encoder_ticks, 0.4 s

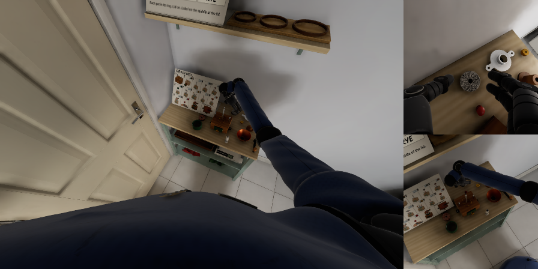R joints 45 6 -32 54 -71 -94 -126, 942 -169 67, 19 -46 -87, -80 -58 14, 72, tips 0 -48 177, 15 46 178, -15 46 178. Torso joints 930. Base. Camera 127 6 930, 51 7 -86, 13 -99 0
2555,2117,1683,2666,1240,974,615,72,0,-48,177,15,46,178,-15,46,178,930,0,0,2048

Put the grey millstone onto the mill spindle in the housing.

2562,2248,1543,2810,1223,1258,352,72,0,-48,177,15,47,178,-15,47,178,930,0,0,2048
